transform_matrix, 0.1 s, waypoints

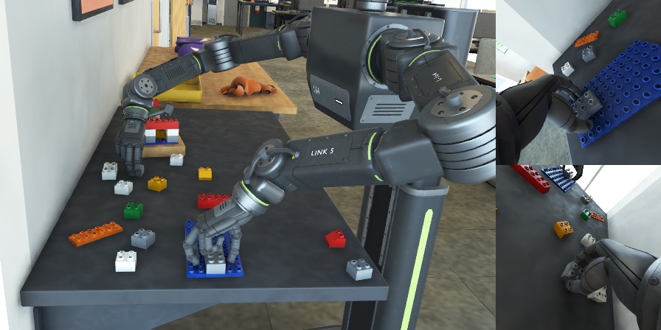R 524 -209 19, 0 0 -100, 31 95 0, 28, tips 13 19 105, 20 59 105, 5 59 105, -8 34 55, -17 33 50. L 427 244 21, 1 0 -100, -99 17 -1, 47, tips 13 -10 104, 20 -69 105, 6 -70 105, -8 -34 53, -18 -34 48. Base. Camera 606 955 465, -29 -89 -35, -96 28 7
right matrix: -0.951 0.308 0.000 0.524 0.308 0.951 0.001 -0.209 0.001 0.001 -1.000 0.019; gripper: 0.028; thumb: 0.013 0.019 0.105; index: 0.020 0.059 0.105; middle: 0.005 0.059 0.105; ring: -0.008 0.034 0.055; little: -0.017 0.033 0.050
left matrix: -0.166 -0.986 0.007 0.427 -0.986 0.166 0.000 0.244 -0.001 -0.007 -1.000 0.021; gripper: 0.047; thumb: 0.013 -0.010 0.104; index: 0.020 -0.069 0.105; middle: 0.006 -0.070 0.105; ring: -0.008 -0.034 0.053; little: -0.018 -0.034 0.048
base: 0.000 0.000 0.000

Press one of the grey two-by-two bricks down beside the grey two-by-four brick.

right matrix: -0.954 0.301 0.003 0.524 0.301 0.954 0.000 -0.209 -0.003 0.001 -1.000 0.034; gripper: 0.011; thumb: 0.016 0.050 0.092; index: 0.018 0.045 0.101; middle: 0.005 0.046 0.100; ring: -0.008 0.034 0.053; little: -0.018 0.033 0.048
left matrix: -0.167 -0.986 0.006 0.427 -0.986 0.167 -0.001 0.244 0.000 -0.006 -1.000 0.036; gripper: 0.045; index: 0.020 -0.068 0.105; middle: 0.006 -0.068 0.105; ring: -0.008 -0.034 0.054
